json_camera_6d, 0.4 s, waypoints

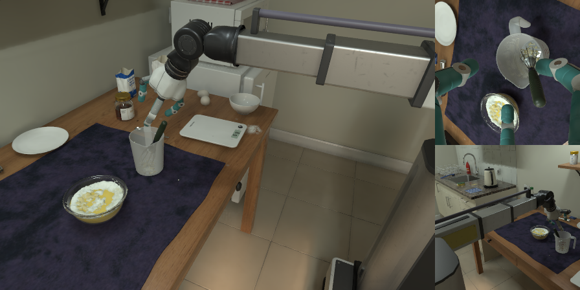R -174 -93 814, -50 54 67, 66 74 -10, 75, tips 0 -46 146, 39 23 147, -39 23 146. Camera 598, 5 -83 -56
{"arm": {"position": [-0.174, -0.093, 0.814], "rotation": [0.553, -0.394, 0.735, 0.664, 0.740, -0.103], "gripper": 0.075, "thumb": [0.000, -0.046, 0.146], "index": [0.039, 0.023, 0.147], "middle": [-0.039, 0.023, 0.146]}}

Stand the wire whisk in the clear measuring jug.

{"arm": {"position": [-0.137, -0.112, 0.774], "rotation": [0.558, -0.404, 0.725, 0.516, 0.853, 0.079], "gripper": 0.085, "thumb": [0.000, -0.051, 0.146], "index": [0.043, 0.025, 0.147], "middle": [-0.043, 0.025, 0.146]}}
